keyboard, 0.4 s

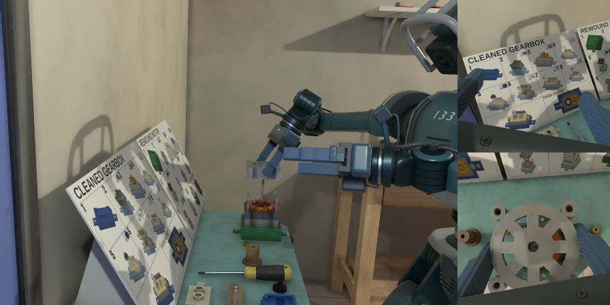R 105 262 1122, -53 85 -8, -15 0 99, 88. L 127 155 716, -93 7 37, 37 38 85, 110. Base. Camera 453, 1 20 98, 100 -4 0

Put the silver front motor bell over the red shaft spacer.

R> f12 x8
